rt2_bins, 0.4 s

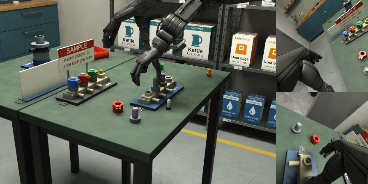R 522 77 76, 0 0 -100, 77 63 0, 64, tips 17 -3 104, 20 73 106, 5 74 105, -8 34 55, -18 32 50. L 505 333 261, 0 0 -100, -100 0 0, 81, tips 13 10 103, 18 -89 104, 3 -90 105, -11 -90 102, -24 -88 86. Base. Camera 262 1067 447, 26 -89 -37, -96 -29 2

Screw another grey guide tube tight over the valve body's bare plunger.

0 108 110 127 127 129 141 84 127 131 128 128 128 128 128 128 128 128 128 128 128 128 128 128 128 128 128 128 128 0 128 128 128 128 128 128 128 128 128 128 128 128 128 128 128 128 128 128
